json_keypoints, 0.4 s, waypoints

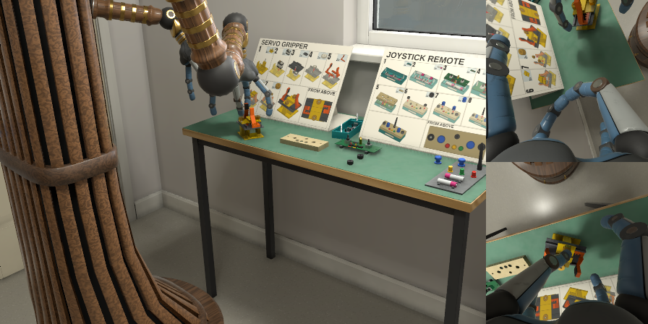R 560 45 91, 1 0 -100, 83 56 1, 75, tips 0 0 178, 95 1 179, 0 95 179, -94 0 179. L 657 286 148, 26 -56 -79, -91 -43 0, 0, tips 0 8 162, 131 0 169, 0 -8 162, -131 0 169. Base. Camera -637 -1315 629, 61 70 -37, 74 -67 -6
{"right": {"points": [559.0, 45.4, 211.0, 520.4, 19.1, 90.7, 599.0, 71.9, 91.2], "thumb": [0.0, 0.3, 178.5], "index": [94.8, 0.5, 179.4], "middle": [-0.1, 94.6, 178.7], "ring": [-94.4, -0.4, 178.5]}, "left": {"points": [625.2, 352.9, 242.1, 647.6, 281.7, 147.6, 665.7, 290.2, 147.6], "thumb": [0.0, 8.2, 162.0], "index": [131.2, -0.1, 168.6], "middle": [-0.2, -8.4, 162.2], "ring": [-130.9, 0.0, 168.7]}, "base": [0.0, 0.0, 0.000]}

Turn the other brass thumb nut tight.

{"right": {"points": [559.3, 45.4, 205.9, 544.2, 0.4, 85.9, 574.7, 90.0, 85.8], "thumb": [0.0, 0.0, 178.6], "middle": [-0.1, 93.8, 179.3], "ring": [-94.7, -0.4, 178.5]}, "left": {"points": [625.2, 353.0, 242.0, 647.6, 281.8, 147.5, 665.7, 290.3, 147.5], "thumb": [0.0, 6.6, 161.1], "index": [131.3, -0.1, 168.5], "middle": [-0.2, -5.6, 160.5], "ring": [-130.8, 0.0, 168.7]}}
